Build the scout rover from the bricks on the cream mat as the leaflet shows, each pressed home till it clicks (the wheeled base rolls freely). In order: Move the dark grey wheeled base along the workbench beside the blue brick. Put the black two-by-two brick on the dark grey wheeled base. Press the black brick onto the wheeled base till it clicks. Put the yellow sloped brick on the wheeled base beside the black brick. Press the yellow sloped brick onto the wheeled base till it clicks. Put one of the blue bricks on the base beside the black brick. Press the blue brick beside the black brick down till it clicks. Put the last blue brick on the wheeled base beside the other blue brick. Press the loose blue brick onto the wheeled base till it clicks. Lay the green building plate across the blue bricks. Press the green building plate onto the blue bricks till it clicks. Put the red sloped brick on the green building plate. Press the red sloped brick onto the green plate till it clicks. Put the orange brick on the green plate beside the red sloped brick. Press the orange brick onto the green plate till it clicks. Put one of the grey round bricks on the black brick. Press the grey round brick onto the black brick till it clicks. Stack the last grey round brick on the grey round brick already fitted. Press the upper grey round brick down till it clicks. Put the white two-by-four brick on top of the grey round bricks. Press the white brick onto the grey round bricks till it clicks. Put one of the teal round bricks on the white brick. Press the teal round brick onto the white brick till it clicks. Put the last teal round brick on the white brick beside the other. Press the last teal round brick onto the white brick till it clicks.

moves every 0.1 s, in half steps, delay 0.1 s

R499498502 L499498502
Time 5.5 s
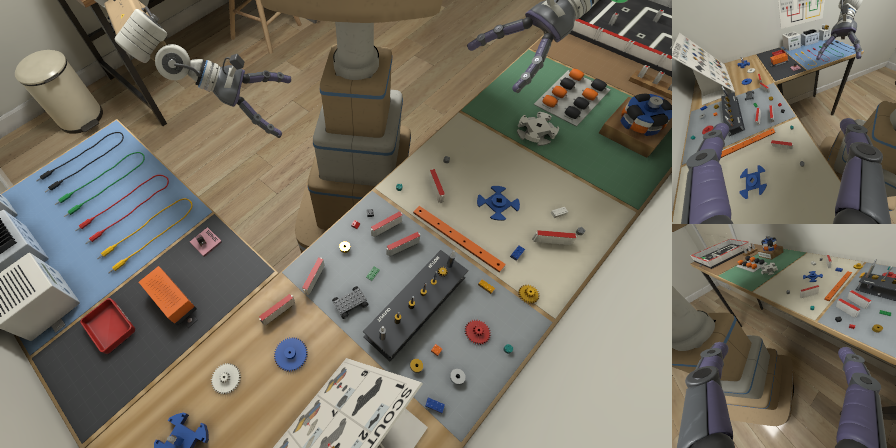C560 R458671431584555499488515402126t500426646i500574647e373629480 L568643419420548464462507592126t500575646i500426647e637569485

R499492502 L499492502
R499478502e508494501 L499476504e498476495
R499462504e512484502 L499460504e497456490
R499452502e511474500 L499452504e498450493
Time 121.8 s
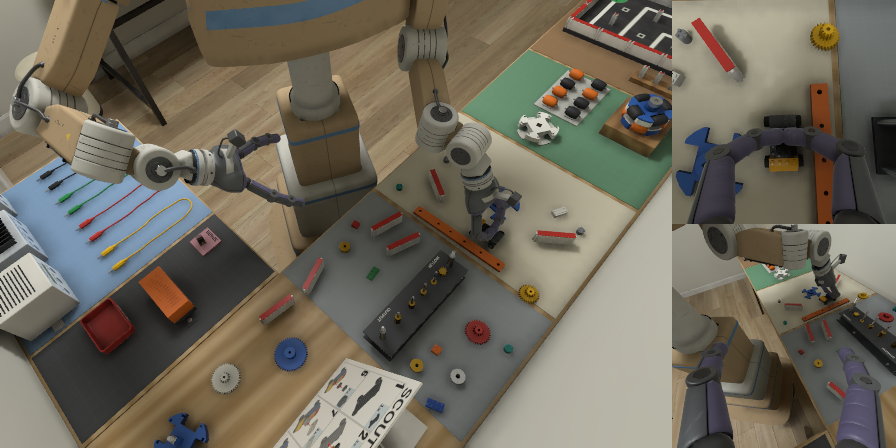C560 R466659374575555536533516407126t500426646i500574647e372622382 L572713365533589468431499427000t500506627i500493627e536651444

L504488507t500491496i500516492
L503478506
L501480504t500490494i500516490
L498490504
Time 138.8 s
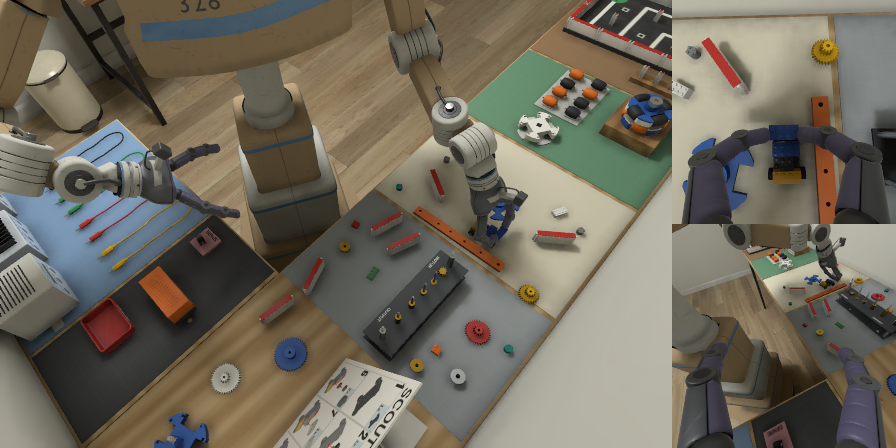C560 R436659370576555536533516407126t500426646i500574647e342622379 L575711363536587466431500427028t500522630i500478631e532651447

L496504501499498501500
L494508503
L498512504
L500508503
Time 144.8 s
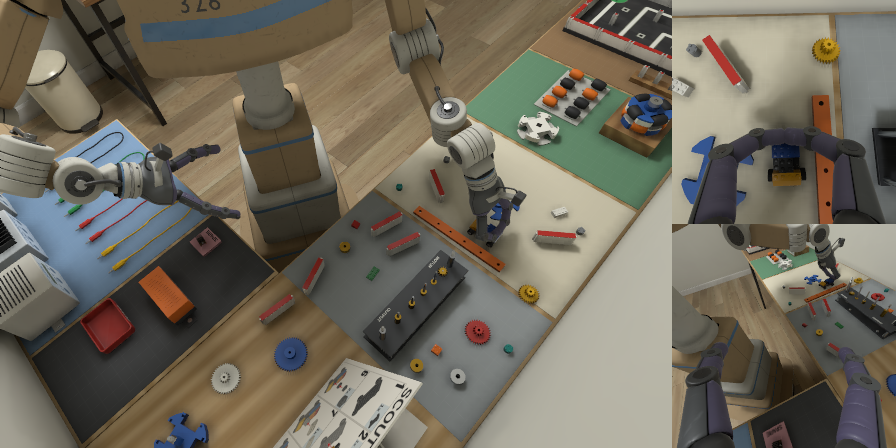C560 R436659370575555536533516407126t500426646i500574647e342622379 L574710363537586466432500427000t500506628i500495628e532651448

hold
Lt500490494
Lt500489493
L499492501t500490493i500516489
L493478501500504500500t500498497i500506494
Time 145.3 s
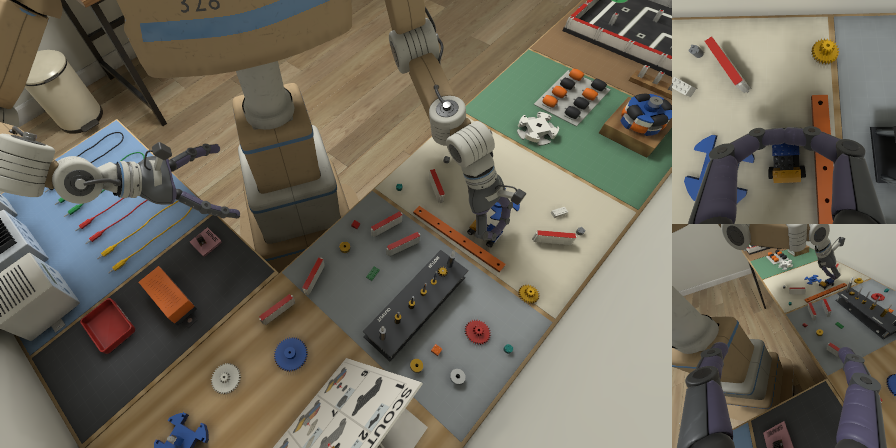C560 R436659370576555536533516407126t500426646i500574647e342622379 L574710364537586466432500427000t500506628i500496629e532651448

L479466498500512500500t500510500i500491500
L447468490500530500500t500517503i500482502
L417474481500548500500t500515504i500482503
L402484477500558500500t500509502i500488502
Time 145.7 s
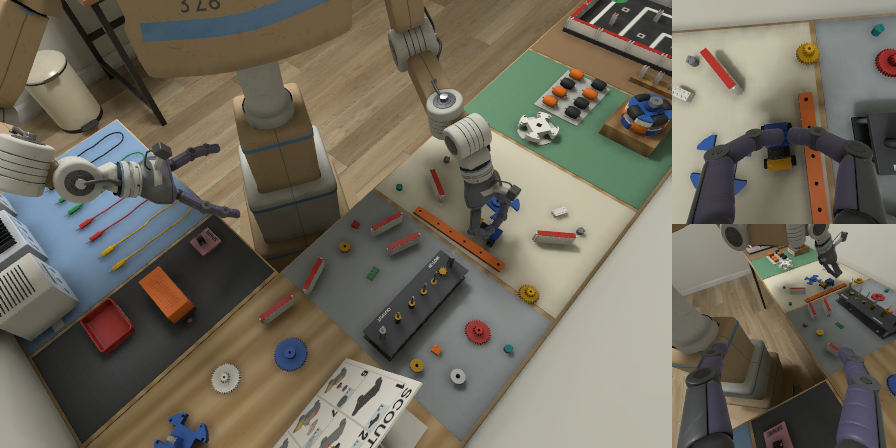C560 R436658370576555536533516407126t500426646i500574647e342622379 L563703361529586459418501443022t500521631i500482630e529652451

L395492475500564500500i500495501
L396496474499562501500t500500499i500499500e462504489
L396498474500562503500e464500479
L393498474500564503500e464496468
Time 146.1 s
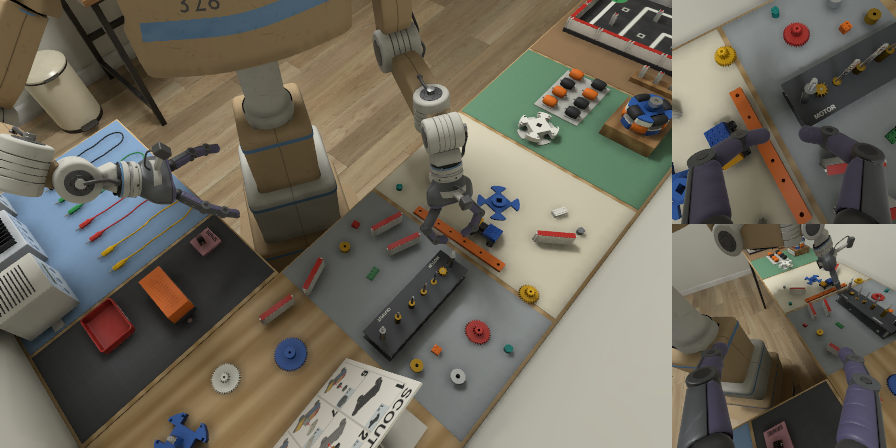C560 R436659370576555536533516407126t500426646i500574647e342622379 L543703355510586451402501481029t500523630i500478631e521653450

L393500474500564503500t500499500i500501500
L396500474500562503500
L398506472501562501500
L405520474500560500500
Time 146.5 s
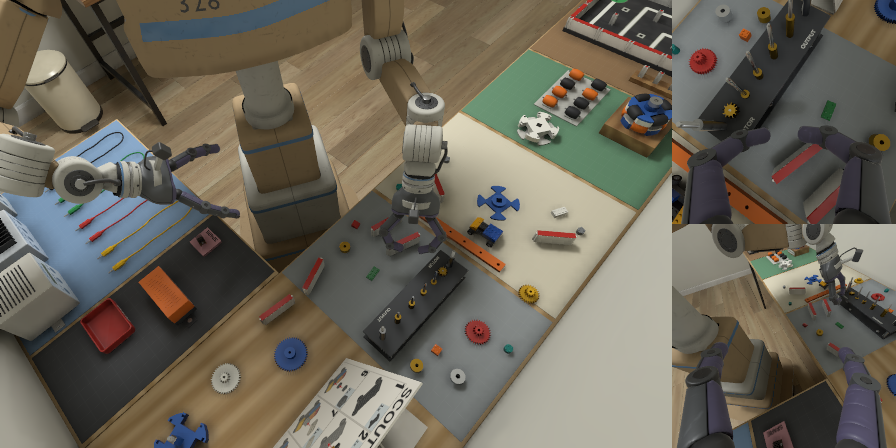C560 R436659370576555536533516407126t500426646i500574647e342622379 L519703349486587452404500528028t500522630i500478630e515651440

L426532479499552501500
L458538490500536503500
L487534498501520501500
L501516504
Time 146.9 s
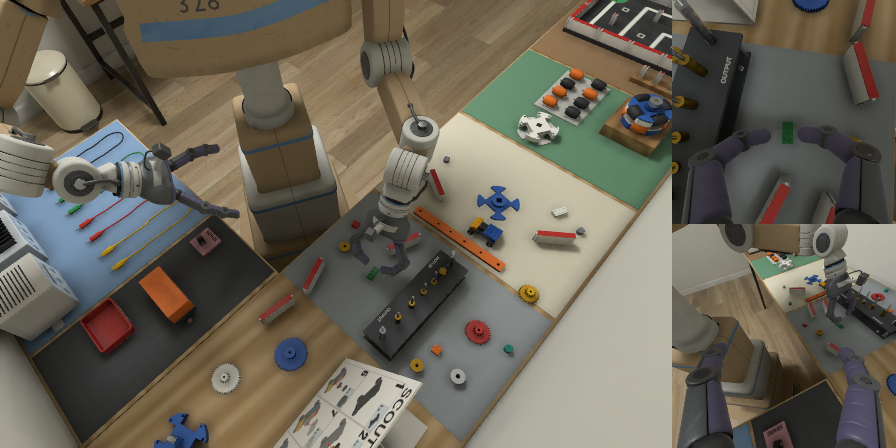C560 R436659370576555536533516407126t500426646i500574647e342622379 L505711345471587459419500558027t500522630i500479630e517648432

L503502503
hold
hold
L503504503
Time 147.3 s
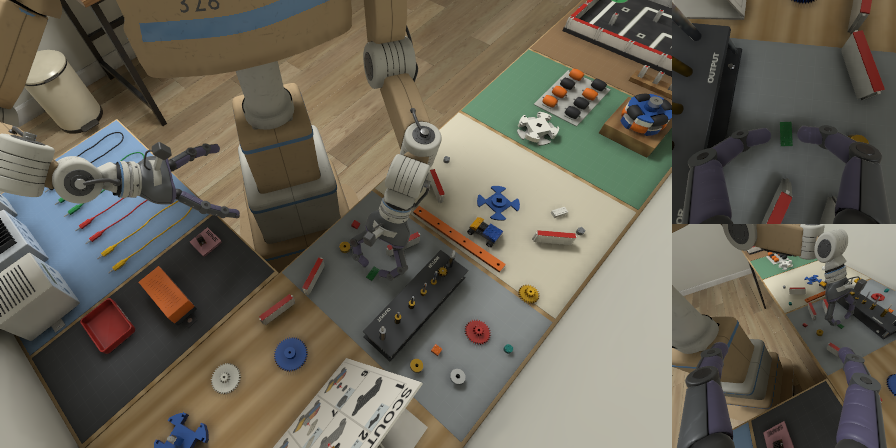C560 R436659370576555536533516407126t500426646i500574647e342622379 L505712345470587460420500559027t500522630i500479630e518648432

L501512504499500501500
L500518503
L500522503
L501520504
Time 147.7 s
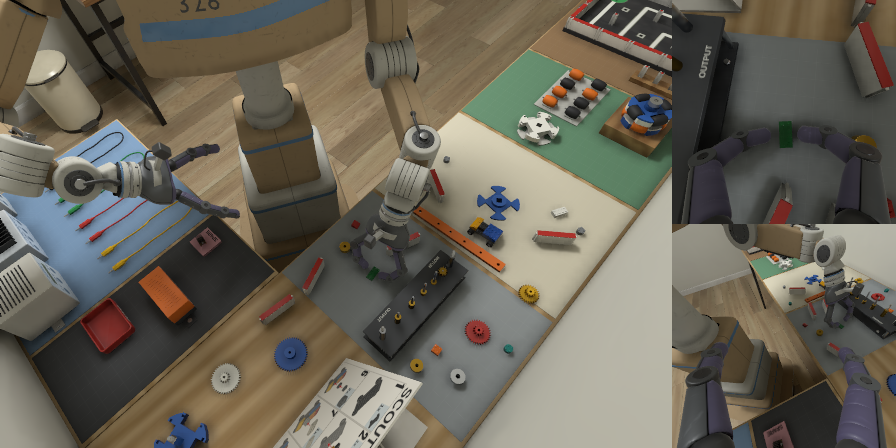C560 R436659370576555536533516407126t500426646i500574647e342622379 L505717345470586460420500560027t500522630i500479630e519648432

L501514504
L501506504
hold
hold
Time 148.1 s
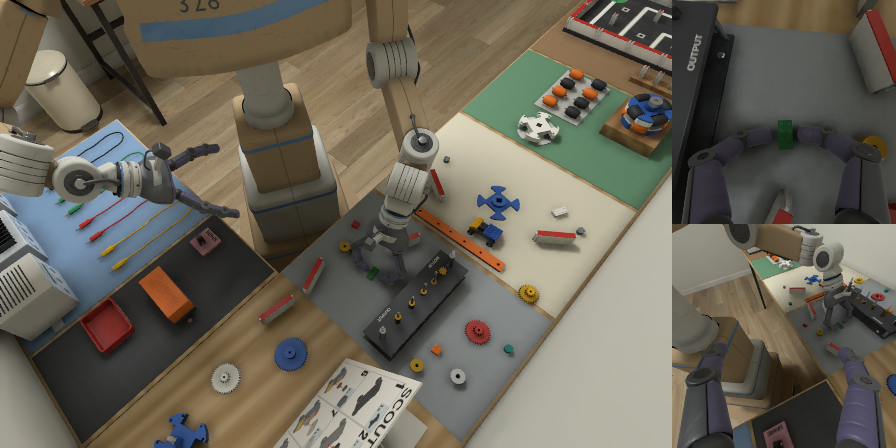C560 R436659370576555536533516407126t500426646i500574647e342622379 L505718345470586459420500559027t500522630i500479630e519648432

Lt500496500i500505500
hold
hold
Lt500497500i500504500
Li500504501
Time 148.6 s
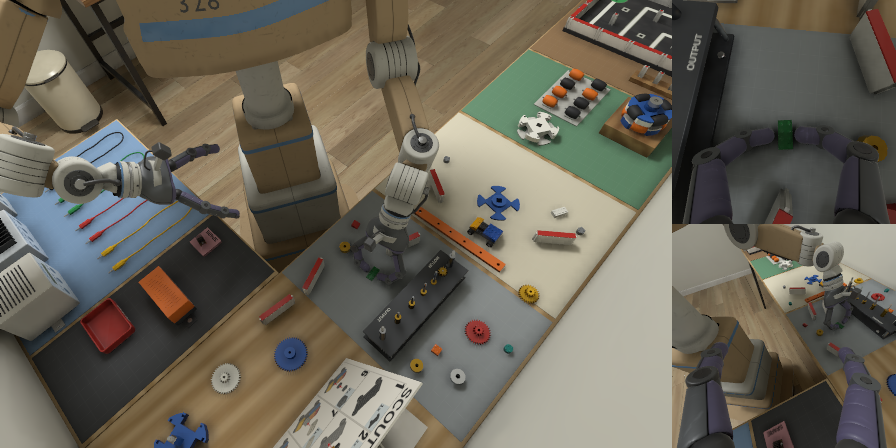C560 R436659370576555536533516407126t500426646i500574647e342622379 L505718345470586460420500559020t500519630i500483630e519648432

Lt500497501i500504501
Lt500497501i500504501
Lt500496500i500505500
Lt500496500i500505500
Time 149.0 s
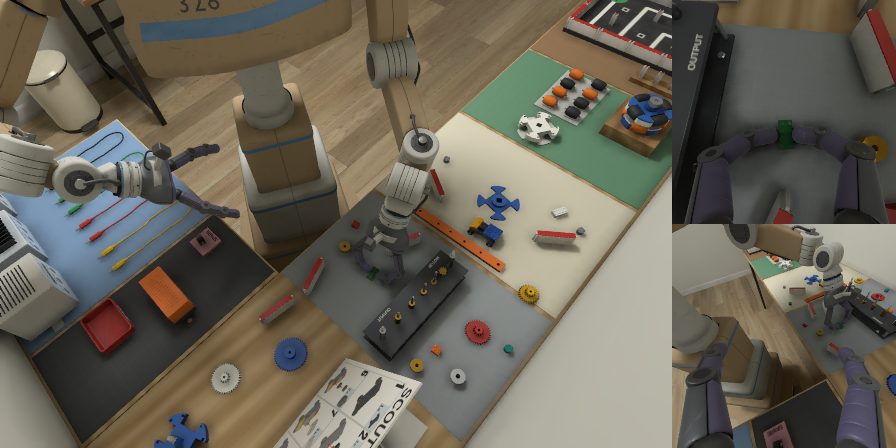C560 R436659370576555536533516407126t500426646i500574647e342622379 L505718345470586460420500559011t500515630i500487631e519648432

Lt500496500i500505500
Lt500500499i500503498
Lt500497497i500507495
Lt500494496i500512493
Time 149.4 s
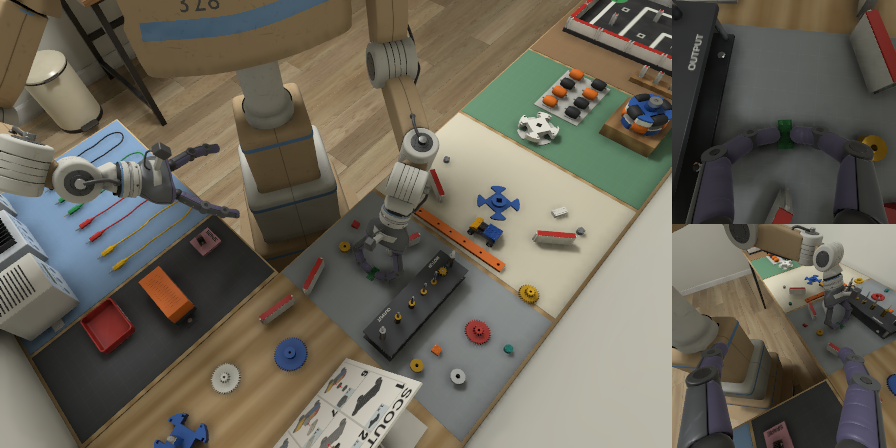C560 R436659370576555536533516407126t500426646i500574647e342622379 L505718345470586460420500559010t500515629i500488630e519648432

Lt500493496
hold
Lt500492496
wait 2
L500480503500498500500
L504460504500492500500
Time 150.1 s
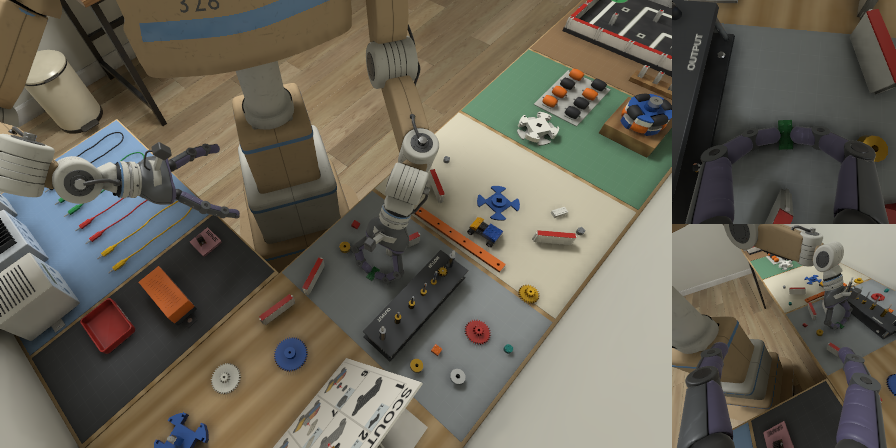C560 R436659370576555536533516407126t500426646i500574647e342622379 L505718345470587460419500559010t500515630i500488631e518648432

L525438509500474500500t500495497i500509495
L549428517500454500500t500494497i500510494
L577444527500442500500i500512494
L601468532500438500500t500493496i500513493
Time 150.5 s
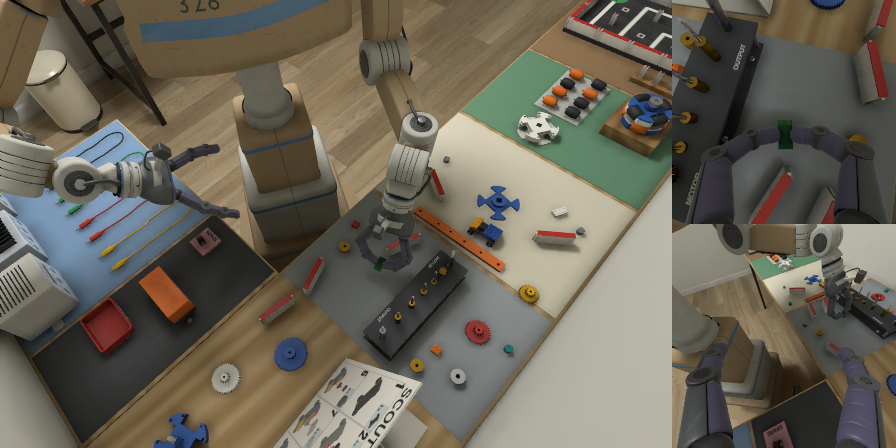C560 R436659370576555536533516407126t500426646i500574647e342622379 L515704348484587453405500532010t500515630i500489631e514652442

L612484535500436500500e525512545
L613494534500436500500
L615498532499436499500
L613498534499438499500
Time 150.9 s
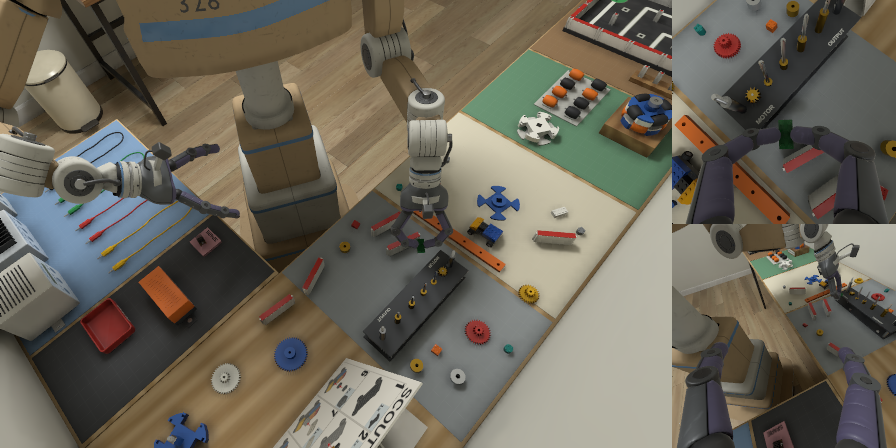C560 R436659370576555536533516407126t500426646i500574647e342622379 L537703354504587450400499491010t500515630i500489631e519654450

L613498534499438499500
L615502532499436499500
L605512531501440499500e548490493
L592522526501444499500e544488486
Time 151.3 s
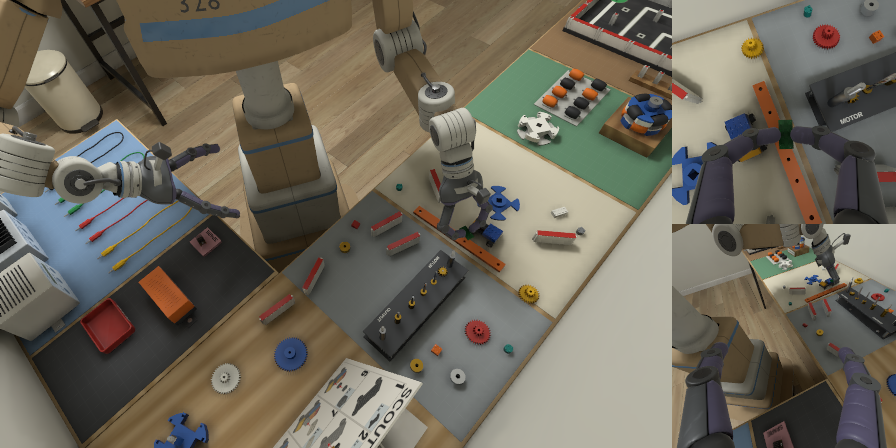C560 R436658370576555536533516407126t500426646i500574647e342622379 L565704362529587459419499442010t500515630i500489631e528653452

L560530518500460497500
L527530508500478497500
L507518504
L500504503t500494497i500508495
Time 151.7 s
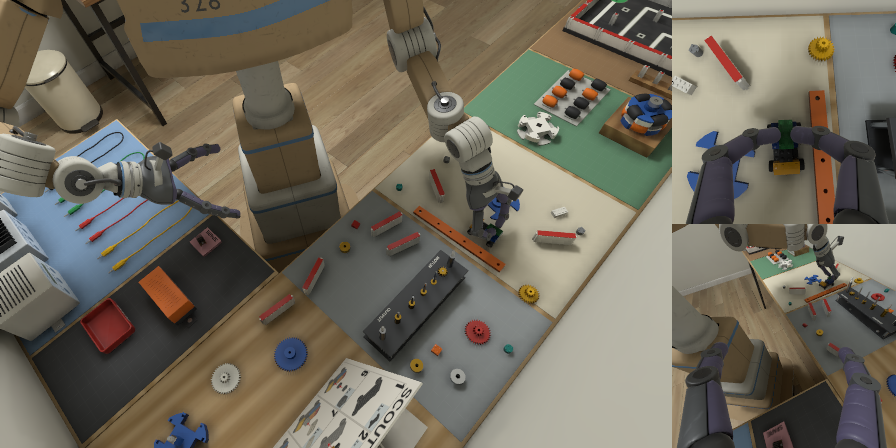C560 R436659370576555536533516407126t500426646i500574647e342622379 L574710365537586466432500427010t500515630i500489631e531652449

L500500503500500500500t500496498i500505497
hold
hold
L497498503
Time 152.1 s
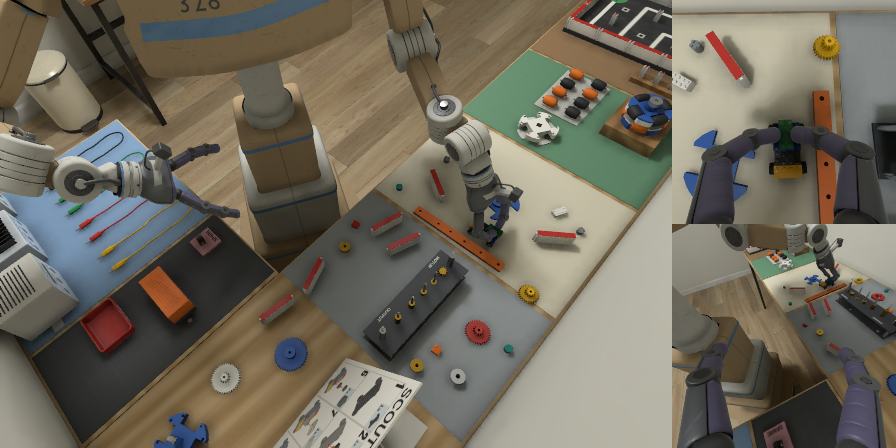C560 R436659370576555536533516407126t500426646i500574647e342622379 L574711365537586466432500426010t500515630i500489631e531652449

hold
L498500504
L498500504
hold
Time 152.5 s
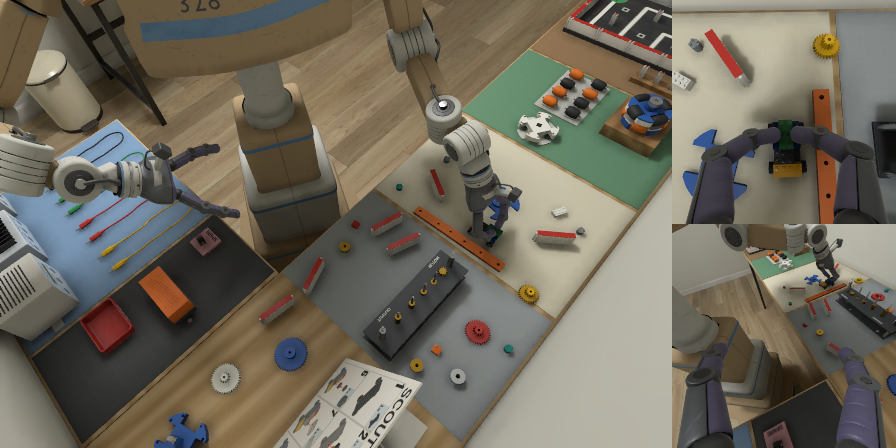C560 R436659370576555536533516407126t500426646i500574647e342622379 L573711365537586466432500426010t500515630i500489631e531652450

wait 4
L500498503
L500500503
L500502503
L499502501
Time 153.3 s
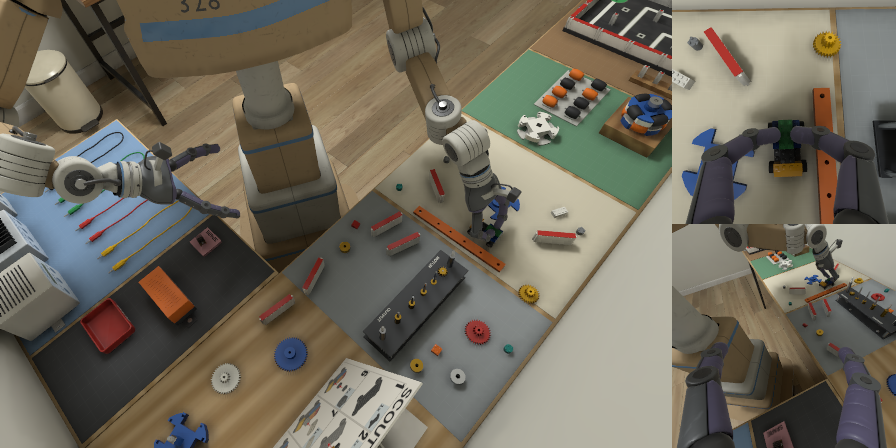C560 R436659370576555536533516407126t500426646i500574647e342622379 L573711365537586466432500426010t500515630i500488631e530652450

hold
L497500500i500507496
L497500500t500495497i500508495
L496500498i500510495
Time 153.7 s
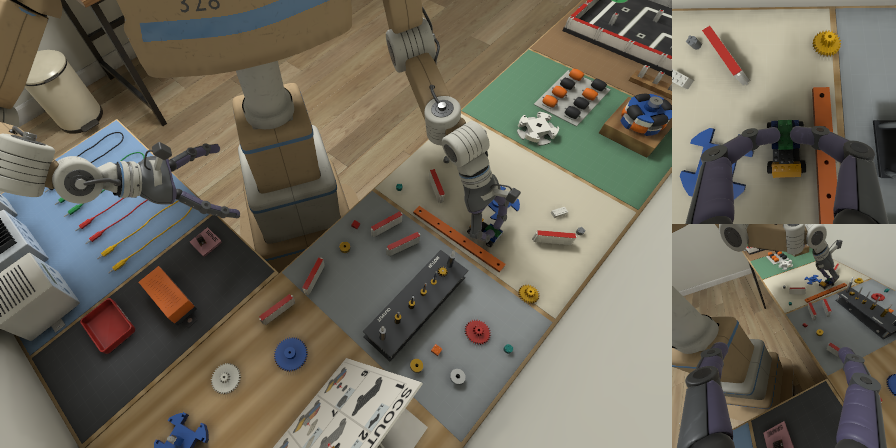C560 R436659370576555536533516407126t500426646i500574647e342622379 L573712365537586466432500426010t500515630i500488630e530652449

Lt500494497i500511494
Lt500493496i500512493
Li500513493
hold
hold
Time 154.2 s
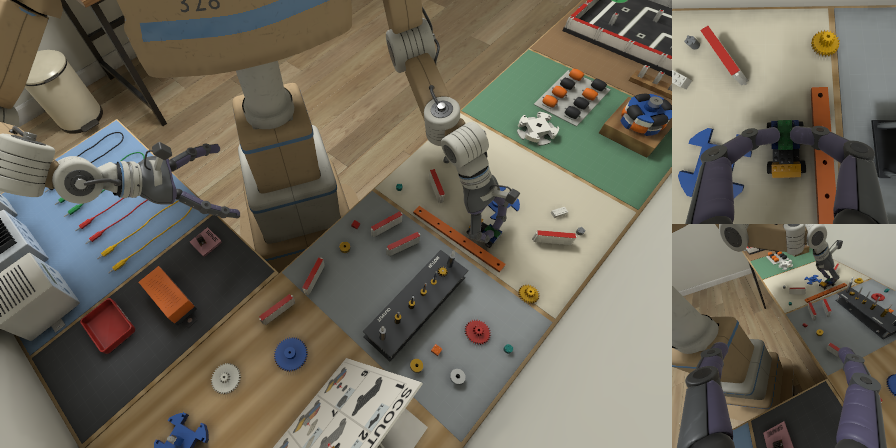C560 R436659370576555536533516407126t500426646i500574647e342622379 L572712365537586466432500426010t500515630i500488630e530652449

L500498503t500496498i500508496
L500496503t500499500i500502500
Lt500502500i500498500
L501496501t500504500i500496500
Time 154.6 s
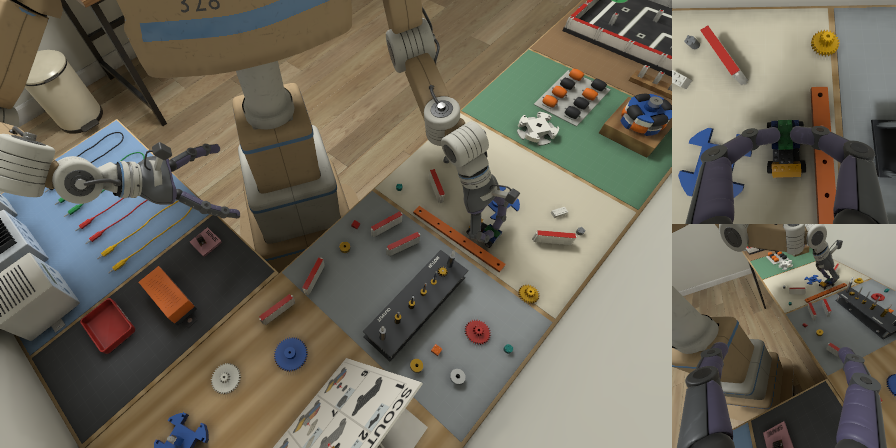C560 R436659370576555536533516407126t500426646i500574647e342622379 L572712365537586466432500427010t500515630i500488631e530652449

L501490501t500505500i500495500
L500482503t500502500i500495500
L500486503
hold
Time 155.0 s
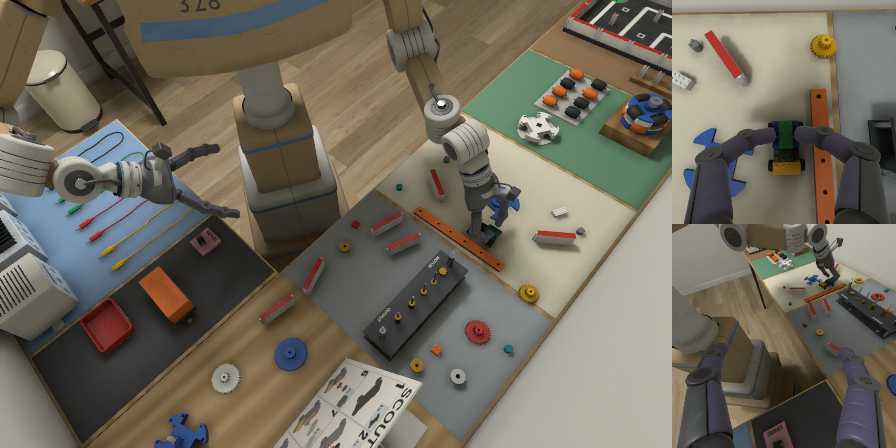C560 R436659370576555536533516407126t500426646i500574647e342622379 L572710365537586466432500427020t500519630i500483631e531652450

hold
hold
Lt500494500i500505500
L499498501501500501500
Li500505500
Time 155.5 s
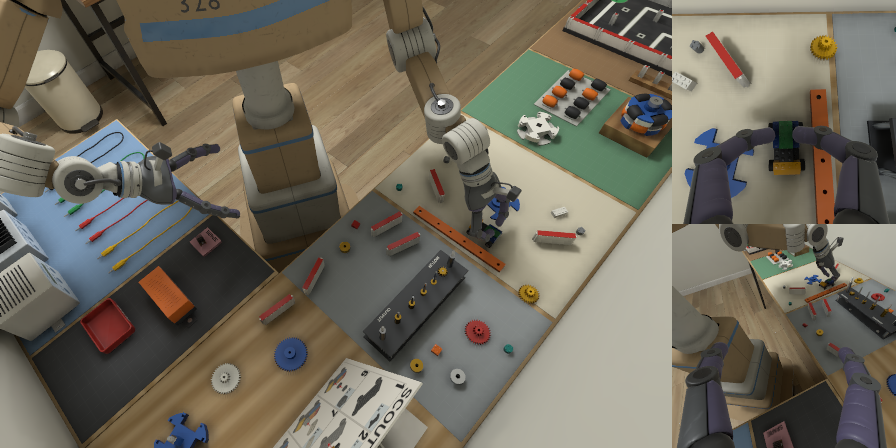C560 R436659370576555536533516407126t500426646i500574647e342622379 L572710365537587466432500427013t500514630i500485631e531652449

Lt500497500i500505500
Lt500498500i500505500
Lt500497500i500505500
L500502503t500497500i500505500
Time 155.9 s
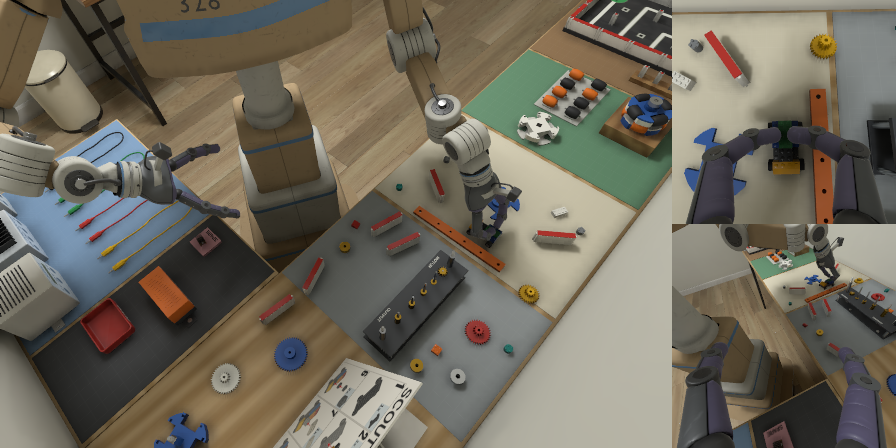C560 R436659370576555536533516407126t500426646i500574647e342622379 L572710365537587466432500427004t500511630i500491631e531652449

L500508503t500496500i500505500
L500510503t500496500i500504500
L499512501t500496500
L500518503t500499499i500504498
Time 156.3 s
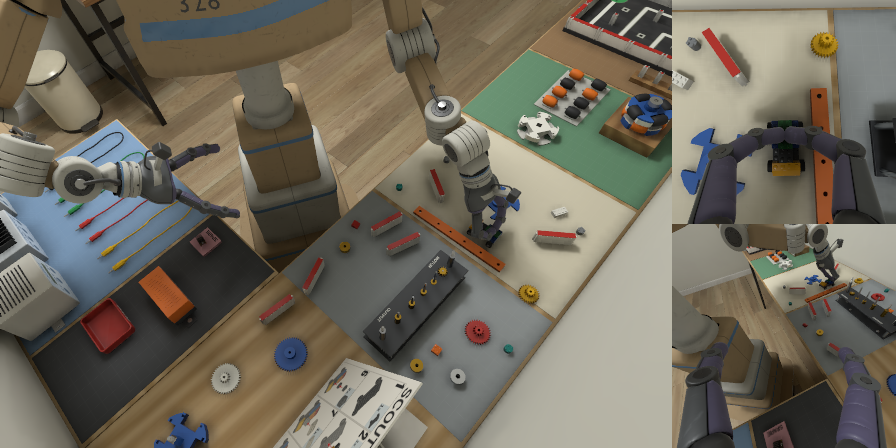C560 R436658370576555536533515407126t500426646i500574647e342622379 L572711364537586466432500426000t500507629i500493630e530652449

L498524504t500495496i500512493
L500530506t500491493i500518488
L500532506t500489494i500519489
L498530507t500490496
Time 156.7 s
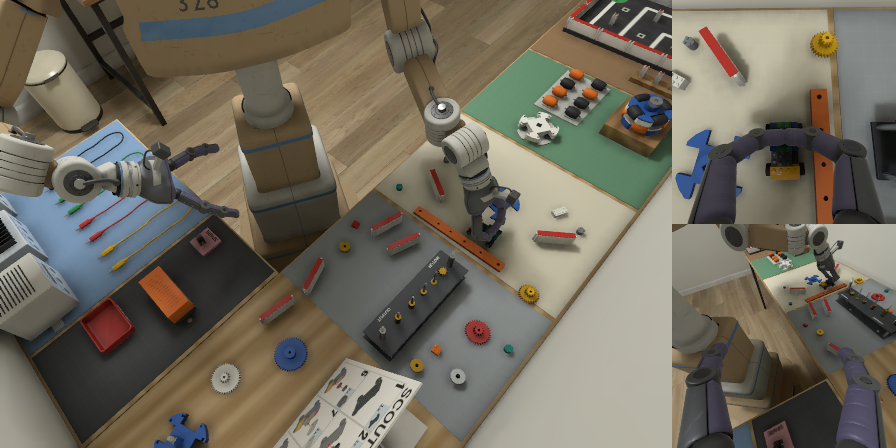C560 R436659370576555536533515407126t500426646i500574647e342622378 L573712364537586465432499426000t500506626i500495626e530651448

L497526508i500518491
L497516508
L498502507t500500504i500501504
L500490506t500499504
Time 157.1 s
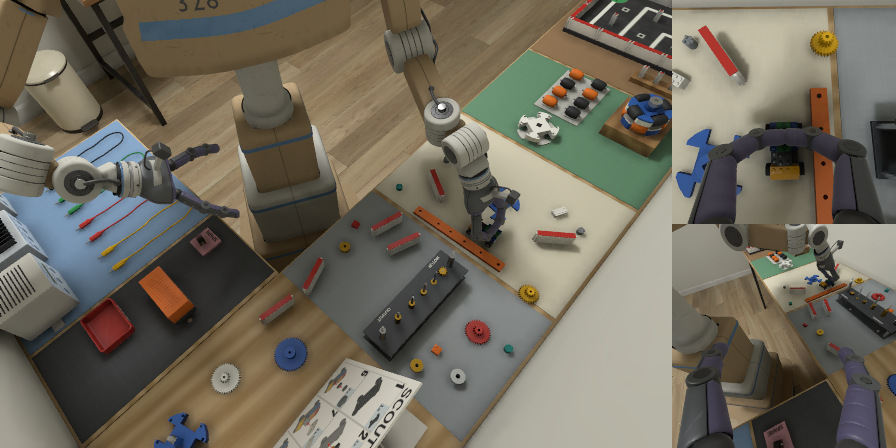C560 R436659370576555536533516407126t500426646i500574647e342622378 L572712364537587466432500426000t500507628i500496628e530652448

L500480506
L500482506t500497498i500505497
Lt500492494i500514491
Lt500487490i500521484
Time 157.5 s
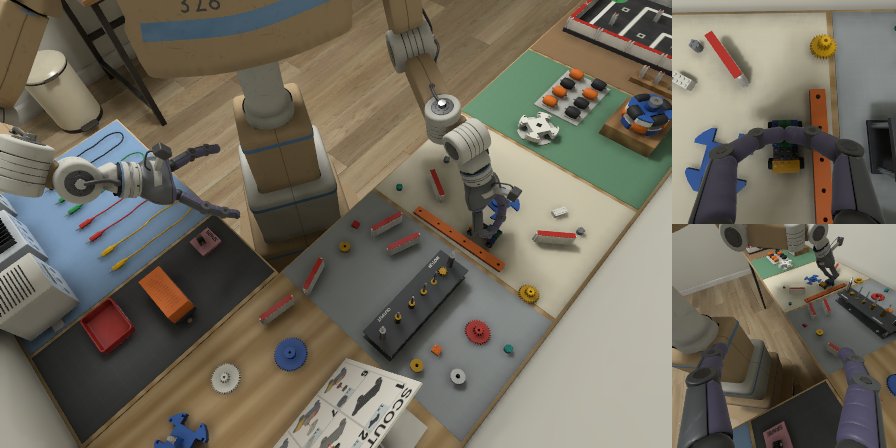C560 R436658370576555536533516407126t500426646i500574647e342622379 L572709365536587466432500426000t500507630i500495630e530652449

hold
hold
L493482504i500519486
L481468506t500492493i500514489
L450468511t500503498i500499497
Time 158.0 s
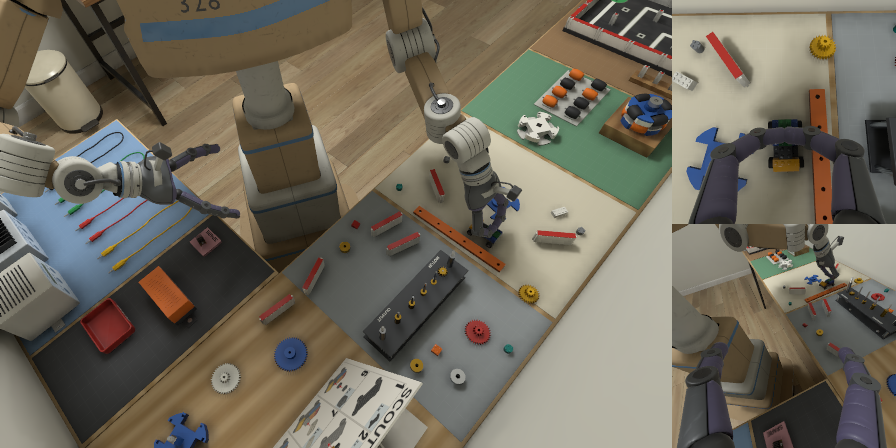C560 R436658370576555536533516407126t500426646i500574647e342622379 L570706365537587466432500427000t500506629i500496630e530652450

L417474514500498500500t500514502i500485501
L396484517t500516502i500481502
L386494519t500512501i500484502
L378498521t500505500i500492501e545480466
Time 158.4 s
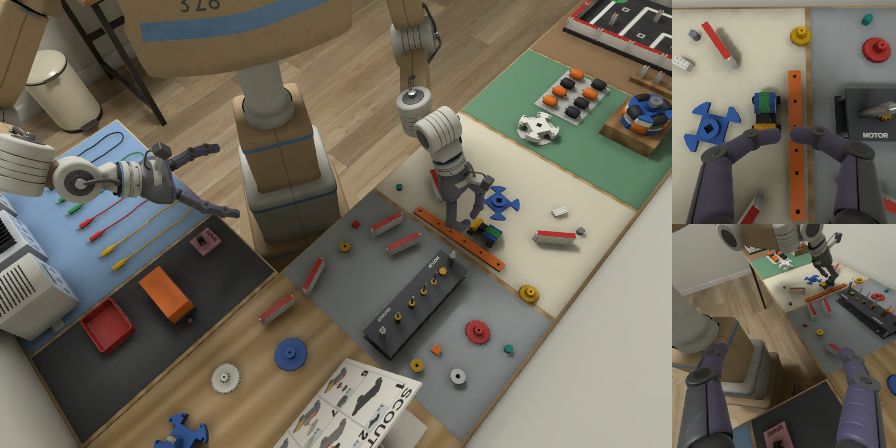C560 R436659370576555536533516407126t500426646i500574647e342622379 L552702368537587466433500426021t500520631i500482631e535651452

L379498523501498501500i500498500
L385498523
L382498523501498501500t500499500
L382498523
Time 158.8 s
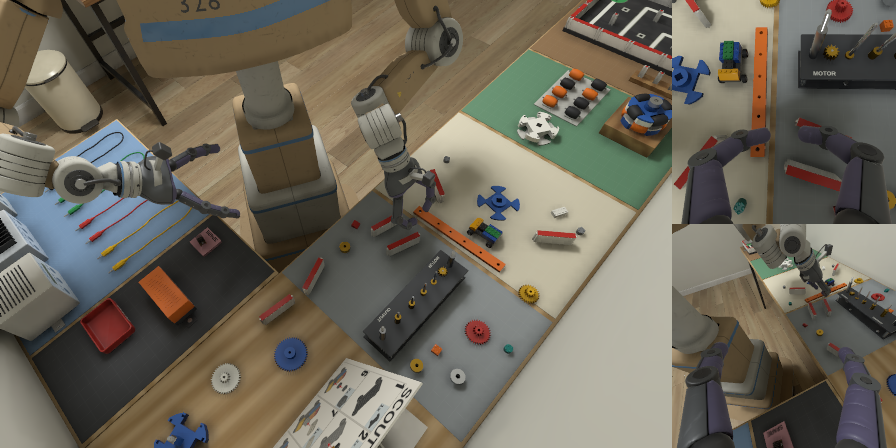C560 R436659370576555536533516407126t500426646i500574647e342622378 L526703372537587466433500426028t500523630i500478631e541644437

L386502521500498500500t500499500i500501500
L397516519t500499500
L410528515501498501500
L444534511501498501500
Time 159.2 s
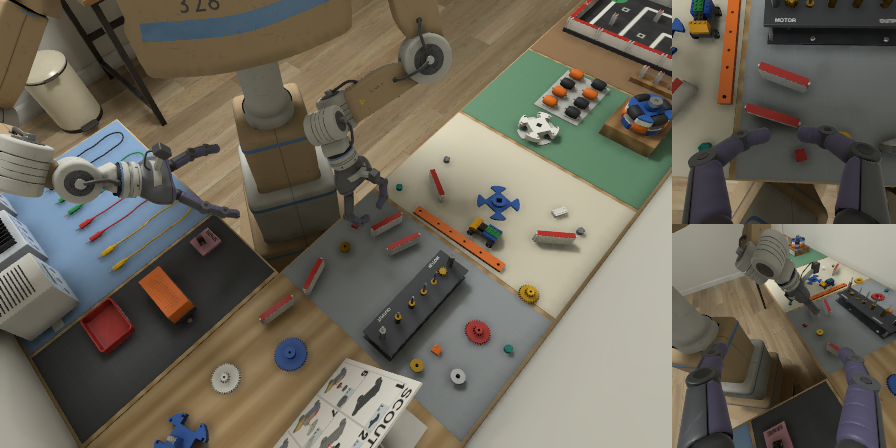C560 R436659370576555536533516407126t500426646i500574647e342622379 L500707377538586467434500424026t500521630i500479631e527644427

L479532506
L497520506
hold
hold
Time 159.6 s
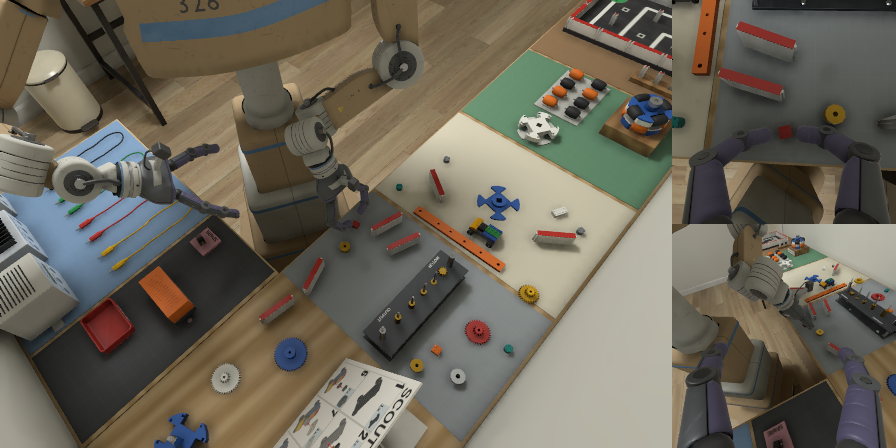C560 R436659370576555536533516407126t500426646i500574647e342622378 L497712377538587468435500424026t500521630i500479631e522647431

L501496501
hold
hold
L503496503
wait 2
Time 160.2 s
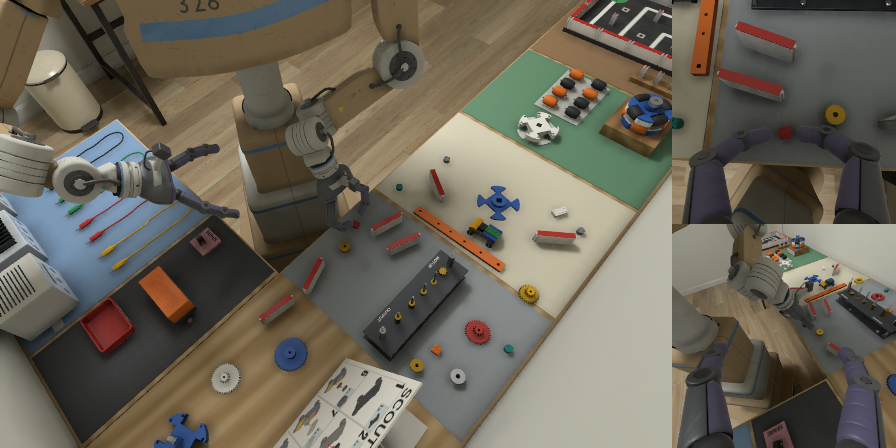C560 R436659370576555536533516407126t500426646i500574647e342622379 L497712377538587467435500424026t500521630i500479631e522647431

hold
L501504504
L501512504
L501518504500502500500
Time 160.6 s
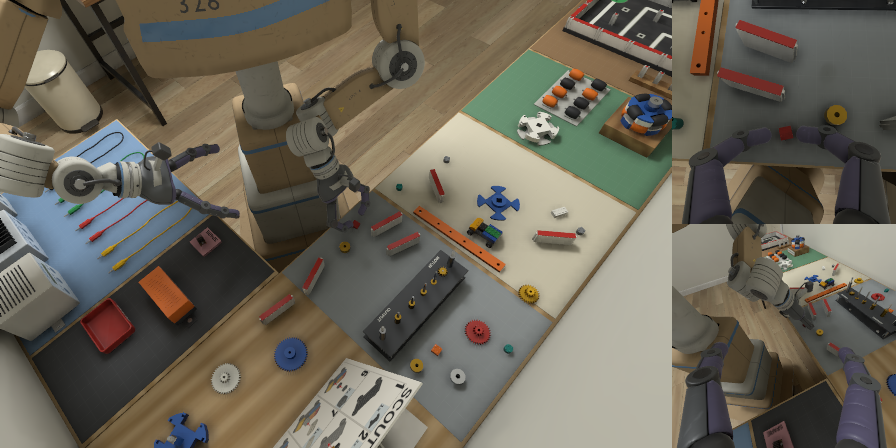C560 R436659370576555536533516407126t500426646i500574647e342622379 L497714377538587467435500424026t500521630i500479631e521648433

L500522503
L500520503
L500514503
L500506503
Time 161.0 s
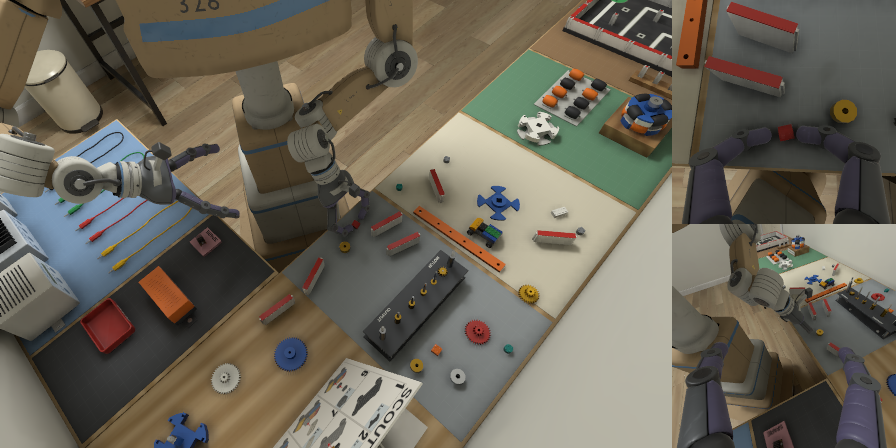C560 R436659370576555536533516407126t500426646i500574647e342622379 L497718377538587467434500425026t500521630i500479630e518650437

hold
hold
Lt500496500i500505500
hold
hold
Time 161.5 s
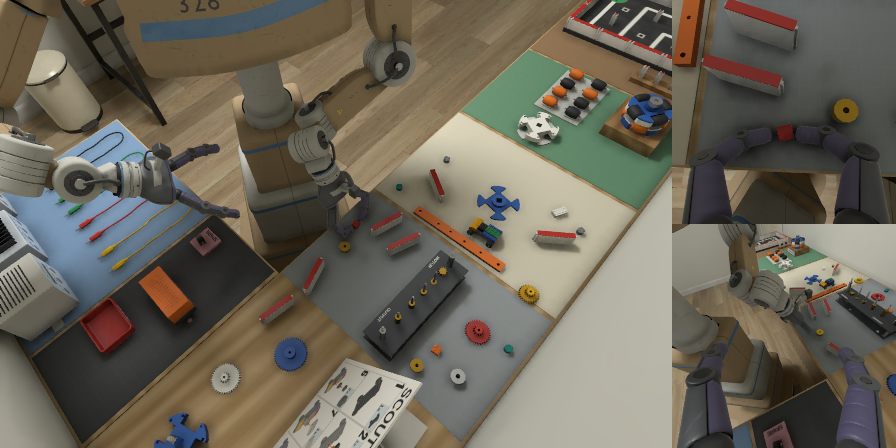C560 R436659370576555536533516407126t500426646i500574647e342622378 L497718377538587467434500425020t500518630i500482630e518650437

Lt500497500i500505500
Li500505500
Lt500497500
Lt500497500i500504500
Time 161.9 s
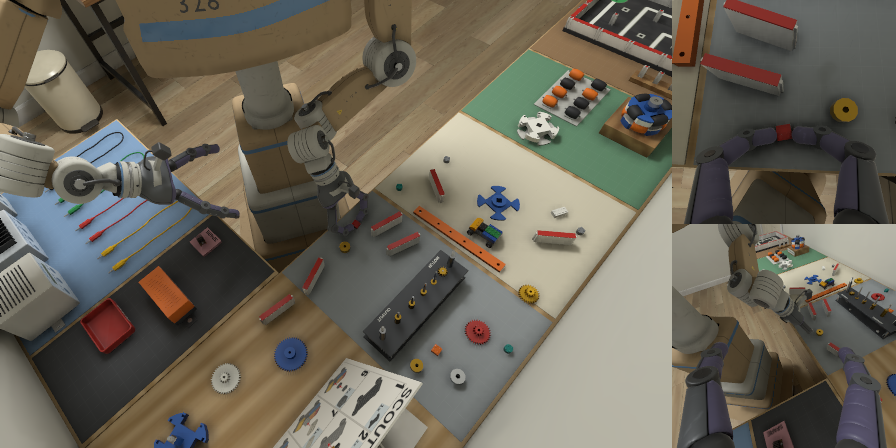C560 R436659370576555536533516407126t500426646i500574647e342622378 L497718377538587467434500425014t500516630i500486630e518650437

Lt500500499i500502499
Lt500498498i500507496
Lt500495497i500511494
Lt500494497
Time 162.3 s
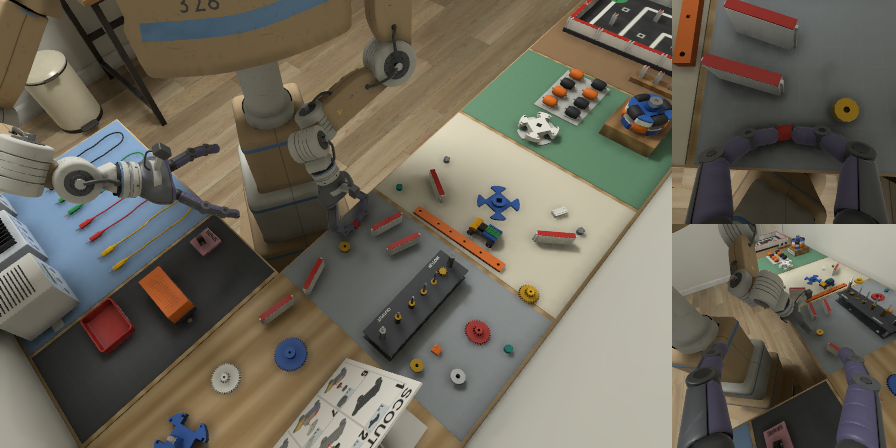C560 R436659370576555536533516407126t500426646i500574647e342622378 L497719377538587467434500425012t500516629i500488629e518650437

Lt500495499i500507498
Lt500497500i500503499
Li500504499
Lt500496499i500506497
